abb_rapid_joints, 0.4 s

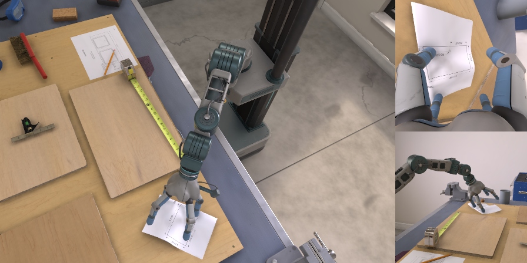R joints -38 -7 43 62 3 37 47, 656 557 85, 46 40 -79, 89 -16 43, 147, tips 0 -83 158, 83 0 158, 0 83 158, -83 0 158. Torso joints 511. Camera 773 767 1037, -30 -41 -86, -88 47 8
MoveAbsJ [-38.5,-7.3,43.1,62.0,3.5,37.4,46.6], vmax, fine, tool0;
g_MoveTo 147.3;
Set_thumb [0.0,-83.3,157.7];
Set_index [83.5,0.0,157.9];
Set_middle [0.0,83.1,157.5];
Set_ring [-82.8,0.0,157.9];
Set_torso [511.4];

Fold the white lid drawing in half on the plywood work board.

MoveAbsJ [-38.8,-6.9,40.2,57.6,3.8,44.4,46.0], vmax, fine, tool0;
g_MoveTo 147.7;
Set_thumb [0.0,-83.8,157.6];
Set_index [83.4,0.0,158.0];
Set_middle [0.0,83.2,157.6];
Set_ring [-83.4,0.0,157.8];
